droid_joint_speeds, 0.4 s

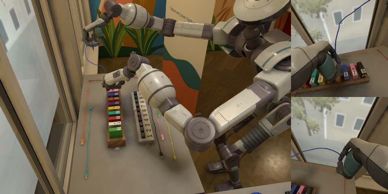R joints 107 47 -50 81 66 -73 42, 937 -316 302, 10 35 -93, 99 -16 5, 0, tips 24 45 134, 28 67 136, 9 56 78. L joints 101 25 -66 99 38 -78 82, 841 -81 153, 11 -35 -93, -99 -15 -6, 0, tips 23 -47 134, 28 -67 137, 9 -56 79. Torso joints 368. Base. Camera 811 942 880, -12 -78 -61, -99 15 0

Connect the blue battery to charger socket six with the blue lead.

[-0.03, -0.01, 0.00, -0.03, 0.00, 0.05, -0.01, 1.00, 0.000, 0.000, 0.000, 0.000, 0.000, 0.000, 0.000, 0.000, 0.000, -0.02, 0.01, -0.01, -0.01, -0.02, 0.03, 0.01, 1.00, 0.000, 0.000, 0.000, 0.000, 0.000, 0.000, 0.000, 0.000, 0.000, 0.001, 0.000, 0.000, 0.000]
